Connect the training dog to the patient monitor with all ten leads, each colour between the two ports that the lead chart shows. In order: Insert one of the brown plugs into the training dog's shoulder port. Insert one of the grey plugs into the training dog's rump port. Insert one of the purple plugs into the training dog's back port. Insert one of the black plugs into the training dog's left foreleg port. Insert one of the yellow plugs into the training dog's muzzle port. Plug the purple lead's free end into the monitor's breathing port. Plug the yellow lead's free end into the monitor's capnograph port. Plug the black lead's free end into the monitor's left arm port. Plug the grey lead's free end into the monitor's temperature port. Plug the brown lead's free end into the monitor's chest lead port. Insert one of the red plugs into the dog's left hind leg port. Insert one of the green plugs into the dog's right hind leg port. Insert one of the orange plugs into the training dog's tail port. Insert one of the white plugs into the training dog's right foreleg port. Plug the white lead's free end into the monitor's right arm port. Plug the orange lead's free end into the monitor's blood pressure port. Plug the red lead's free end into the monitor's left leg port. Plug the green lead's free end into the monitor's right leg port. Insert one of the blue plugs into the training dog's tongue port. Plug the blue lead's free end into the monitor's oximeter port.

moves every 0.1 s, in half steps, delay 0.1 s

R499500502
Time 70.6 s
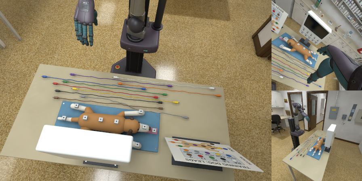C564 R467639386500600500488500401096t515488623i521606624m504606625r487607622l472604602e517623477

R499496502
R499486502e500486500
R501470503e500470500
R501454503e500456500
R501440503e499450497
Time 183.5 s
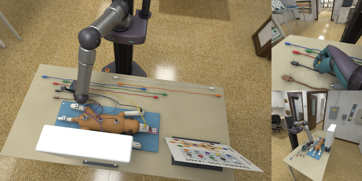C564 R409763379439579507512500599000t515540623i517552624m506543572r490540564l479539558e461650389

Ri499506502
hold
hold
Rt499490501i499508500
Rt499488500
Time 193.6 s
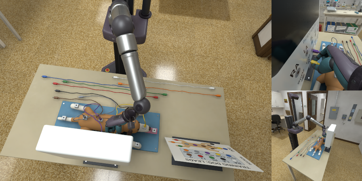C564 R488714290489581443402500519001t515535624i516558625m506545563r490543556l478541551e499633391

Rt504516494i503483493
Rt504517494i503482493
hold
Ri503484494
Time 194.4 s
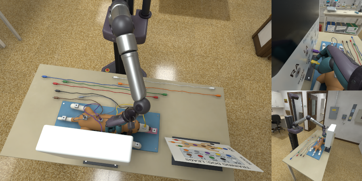C564 R488714290489581443402500519000t515536624i517558625m506545563r490543556l478541551e499632391

R502498526
R502496529t504512497i501488496
R501496523t503507498i500492497
hold
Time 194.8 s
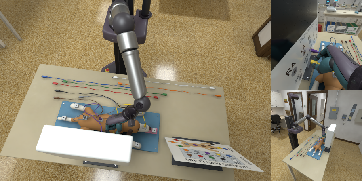C564 R489714293489581443402500519001t517535625i516558626m506545563r490543556l478541551e500629393

hold
hold
hold
hold
R500504491
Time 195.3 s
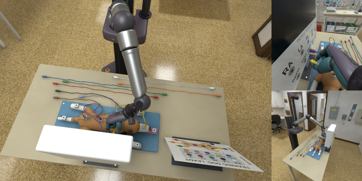C564 R488714294489581443402500519002t518534625i516558625m506545563r490543556l478541551e500629393

R501508482t500509498i501492498m500500501
R501508478
R499504481
R499500486
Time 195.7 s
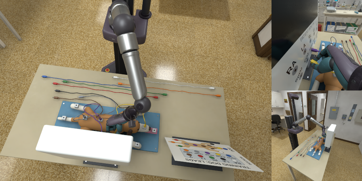C564 R489715291489581443402500519002t518535625i516559626m506545564r490543556l478541551e500632391

R498498487
hold
hold
Rt501509497i502489496
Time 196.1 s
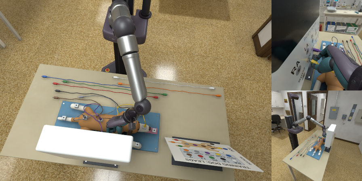C564 R489715289489581443402500519002t517535625i516559626m506545564r490543556l478541551e500634390

Rt501511496i502487495m500500499
Rt501513496i502486495
Rt502515495i503485495
Rt503525490i505476489m500500501
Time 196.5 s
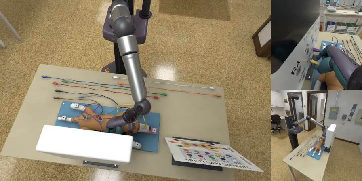C564 R489715289489581443402500519001t517535625i516558626m506545563r490543556l478541551e500634390

Rt504534483i507466482
R497496496t504535482i507466480m500501500
R497492494i508465480m500500499
R499490490
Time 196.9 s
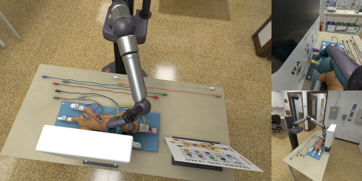C564 R489715289489581443402500519000t517537624i516558625m507545563r490543556l478541551e500634390

R502492485
R505496482
R506498481
R504498480t504534482
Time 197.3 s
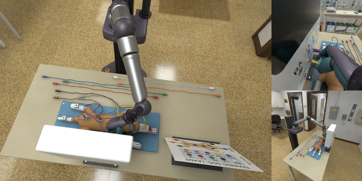C564 R489715288488582444402500520000t516538624i516559626m507545563r490543556l478541551e500636389

R499498481
R495498484
R492498489t507531484
R493498492
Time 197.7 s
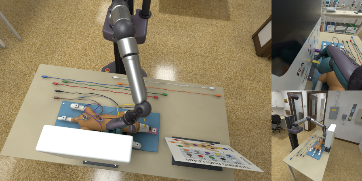C564 R488715287488582443402500520000t511540623i515560626m507545563r490543556l478541551e500637389

hold
hold
R499500493
Rt511531484i508463480
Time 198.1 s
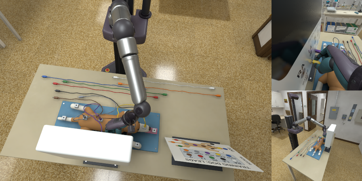C564 R488714286488581443402500520000t511539623i515560626m507545563r490543556l478541551e500637389

hold
hold
R505498498
R510496506
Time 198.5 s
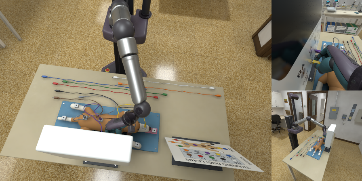C564 R488714286488581443402500520000t511539623i515560626m507545563r490543556l478541551e500637389

R508496511
R503496515
R500496512
R500496504
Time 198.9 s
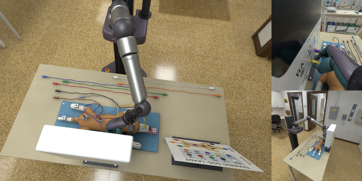C564 R488715287489581443402500519000t515539623i516560626m507545563r490543556l478541551e500635390

R504496497
R507496492
R509496491
R509498489
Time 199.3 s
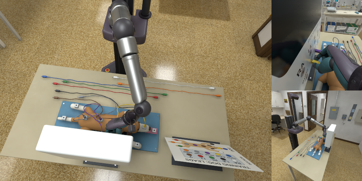C564 R489714287488581443402500520000t514539623i515560626m507545563r490543556l478541551e500636389

R506498490
R501498489
R499498490
R496498491
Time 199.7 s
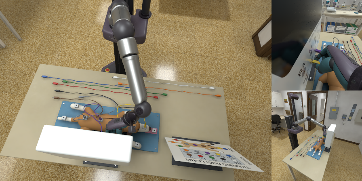C564 R488714286488582443402500520000t513539623i515560626m507545563r490543556l478541551e500637389

R497498494
Rt510531484
hold
hold
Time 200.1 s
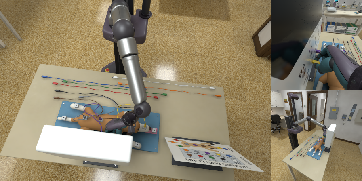C564 R488714286488582443402500520000t512539623i515560626m507545563r490543556l478541551e500637389

R499498497
R497498501
R497500505t511531484
R495500509
hold
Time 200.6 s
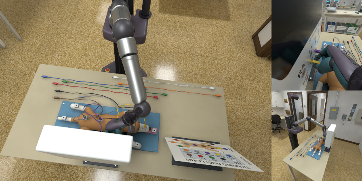C564 R488714286489581443402500519000t514539623i516560626m507545563r490543556l478541551e499636389

R496498507
hold
hold
Rt507525489i505471487
Rt502509497i501490497
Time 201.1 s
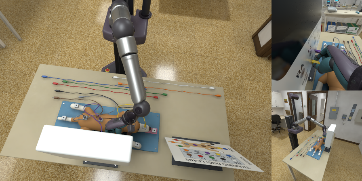C564 R488714287489581443402500519000t514538624i516560626m507545563r490543556l478541551e499635390

Rt500499500i500501500
Rt500497500i499503500
Rt500496500i499505500
Rt501492500i499507499m500499505r500498503l500499501
Rt501492500i500504499m500499504r500499503l501498505
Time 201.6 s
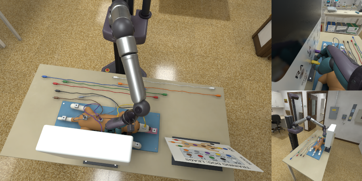C564 R488714287489581443402500519007t514532624i515565626m507544564r490543557l478541551e499635390

Rt501495500m500499508r500498507l500499504
R498496503r500500504l500499503
R500482509m500501504r500500504l500500502
R499466518t500500501m500500502r500500502
